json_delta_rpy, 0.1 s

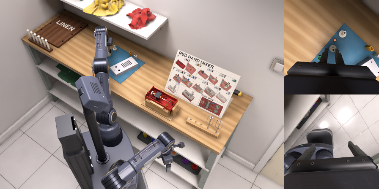R 296 -240 67, 0 0 -100, -1 -100 0, 110. L 195 726 81, 11 27 -96, 93 -38 0, 22. Base. Camera 17 -838 1484, 17 60 -79, 95 -30 -2

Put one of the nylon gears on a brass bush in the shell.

{"left": {"position": {"x": -0.2, "y": 0.5, "z": -0.8}, "rotation": {"roll": -0.1, "pitch": 0.0, "yaw": -0.3}}}
